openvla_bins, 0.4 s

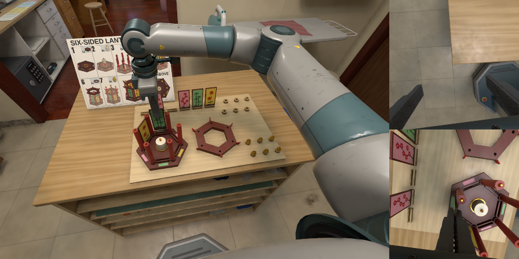R -137 -59 617, 0 63 78, 17 77 -62, 3. L -515 99 368, 0 64 77, 97 -19 16, 128. Base. Head -14 50. Camera 577, 0 -64 -77

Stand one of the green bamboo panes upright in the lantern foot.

129 135 132 127 125 130 0 128 128 128 128 128 128 255 128 128 128 128 128
